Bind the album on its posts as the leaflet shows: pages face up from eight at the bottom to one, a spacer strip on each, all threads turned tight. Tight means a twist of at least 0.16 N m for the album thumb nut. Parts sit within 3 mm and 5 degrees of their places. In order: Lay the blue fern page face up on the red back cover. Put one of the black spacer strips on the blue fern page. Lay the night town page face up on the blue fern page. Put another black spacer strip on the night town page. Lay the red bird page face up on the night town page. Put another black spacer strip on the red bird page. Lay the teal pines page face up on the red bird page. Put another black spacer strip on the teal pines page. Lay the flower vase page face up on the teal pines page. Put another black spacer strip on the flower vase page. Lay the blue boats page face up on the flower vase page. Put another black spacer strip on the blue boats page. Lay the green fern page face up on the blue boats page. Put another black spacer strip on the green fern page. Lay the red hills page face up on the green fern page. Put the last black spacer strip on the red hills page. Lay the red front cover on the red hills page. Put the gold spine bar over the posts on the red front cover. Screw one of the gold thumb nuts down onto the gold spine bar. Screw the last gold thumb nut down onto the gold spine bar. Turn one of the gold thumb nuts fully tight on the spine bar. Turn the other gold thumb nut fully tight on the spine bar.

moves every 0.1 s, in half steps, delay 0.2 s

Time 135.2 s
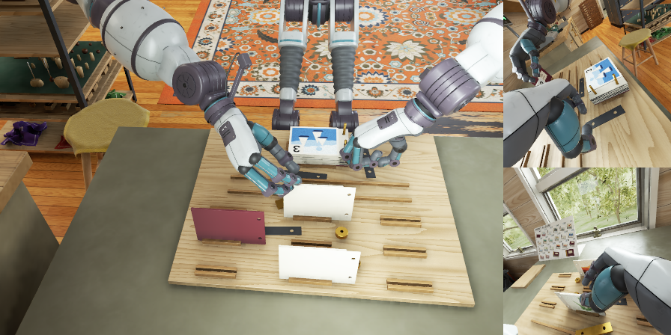C544 R509658407576565491488500401017t521539653i530577655m506577655e395598519 L556683436500600500600500506013t524466633i526418635m509446593e673590489

L500522500
hold
hold
L501502502i499500501
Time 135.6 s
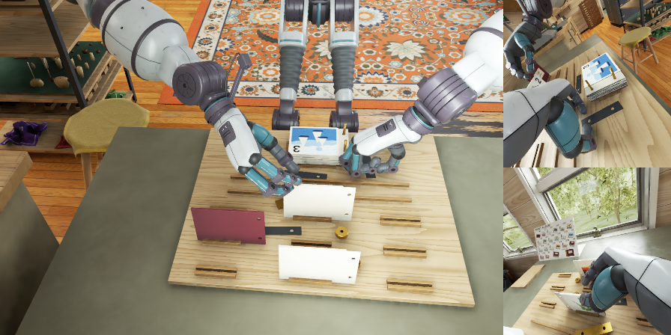C544 R509658407576565491488500401017t521539653i530577655m506577655e395598519 L556688436500600500600500506013t524466633i526418635m509446593e673593488

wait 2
L500502500
Li500500501
hold
Lt500499500i500501501
Lt500495500i501504501
L502502499
L502502499i501505500
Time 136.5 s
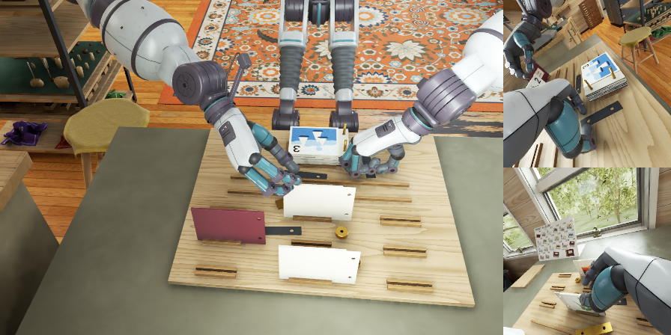C544 R509658407576565491488500401017t521539653i530577655m506577655e395598519 L556689436500600500600500506013t524465633i526419635m509446593e673593488

Li500505500
Lt500499500i500505500
Lt499498500i500505500
Lt500499499i500502499m500500499
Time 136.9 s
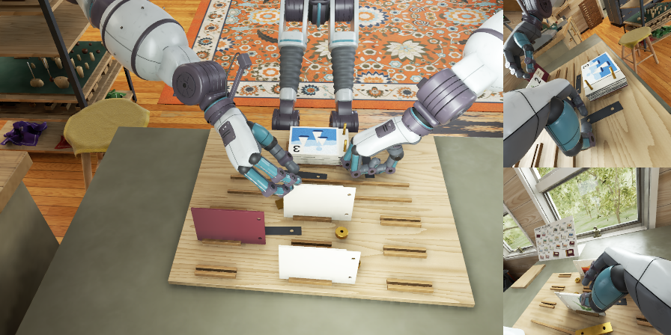C544 R509658407576565491488500401017t521539653i530577655m506577655e395598519 L556688436500600500600500506005t525461633i527424635m509446593e673593488

Lt501496497i501504497m500500496
Lt501493496i501507496
Lm500500496
Lt500492497i501508497m500500496
